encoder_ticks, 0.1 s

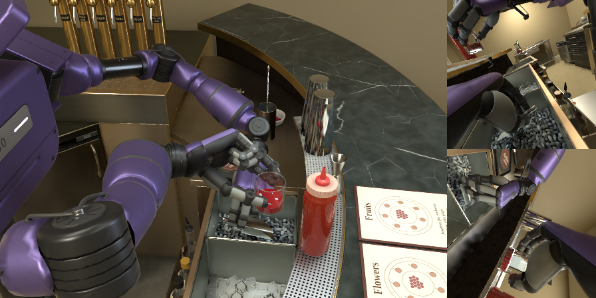R joints 107 4 -109 114 -161 76 -148, 750 149 1170, 91 -22 -36, 24 97 0, 74, tips 26 29 218, 42 129 219, 11 129 219, -18 75 98, -39 73 89. L joints 66 59 -88 86 141 -58 -82, 641 343 837, -17 -35 -92, -14 93 -33, 9, tips 26 -62 218, 42 -96 220, 10 -98 218, -18 -75 99, -39 -73 89. Torso joints 517. Camera 790 -718 1926, -14 80 -59, 99 15 -3
3264,2097,810,3342,219,2908,361,74,26,29,218,42,129,219,11,129,219,-18,75,98,-39,73,89,2802,2724,1048,3030,3658,1390,1118,9,26,-62,218,42,-96,220,10,-98,218,-18,-75,99,-39,-73,89,517

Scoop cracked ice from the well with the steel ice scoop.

3264,2097,811,3342,220,2908,361,59,28,60,212,40,114,216,10,114,215,-18,75,98,-38,72,90,2817,2683,1036,2969,3665,1331,1186,0,29,-91,208,38,-82,214,10,-87,213,-18,-75,98,-38,-73,89,517
